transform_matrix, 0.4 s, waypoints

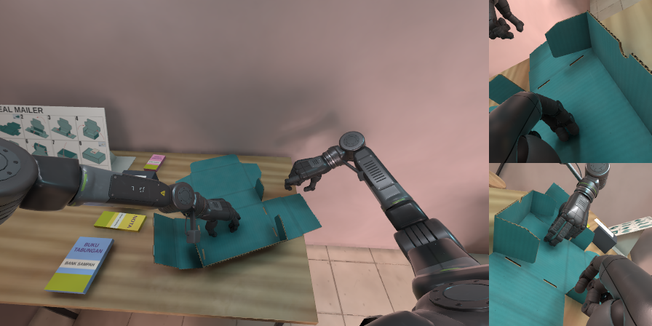R 433 -348 74, 5 30 -95, 14 94 30, 31, tips 15 15 107, 16 78 107, 6 44 74, -10 40 66, -21 39 60. L 410 -85 17, 0 0 -100, -4 100 0, 40, tips 16 -18 124, 24 -72 124, 6 -73 124, -10 -41 62, -22 -39 56. Base. Camera 75 -31 613, 69 -25 -68, -34 -94 0
right matrix: -0.990 0.135 0.048 0.433 0.143 0.944 0.296 -0.348 -0.005 0.300 -0.954 0.074; gripper: 0.031; thumb: 0.015 0.015 0.107; index: 0.016 0.078 0.107; middle: 0.006 0.044 0.074; ring: -0.010 0.040 0.066; little: -0.021 0.039 0.060
left matrix: -0.999 -0.041 -0.004 0.410 -0.041 0.999 0.004 -0.085 0.004 0.004 -1.000 0.017; gripper: 0.040; thumb: 0.016 -0.018 0.124; index: 0.024 -0.072 0.124; middle: 0.006 -0.073 0.124; ring: -0.010 -0.041 0.062; little: -0.022 -0.039 0.056
base: 0.000 0.000 0.000

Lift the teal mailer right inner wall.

right matrix: -0.993 0.107 0.046 0.399 0.116 0.908 0.402 -0.380 0.001 0.405 -0.914 0.024; ring: -0.010 0.041 0.066
left matrix: -0.999 -0.036 -0.005 0.408 -0.036 0.999 -0.004 -0.083 0.005 -0.003 -1.000 0.006; gripper: 0.038; thumb: 0.015 -0.021 0.124; index: 0.024 -0.074 0.125; middle: 0.006 -0.074 0.125; ring: -0.010 -0.041 0.063; little: -0.021 -0.039 0.057
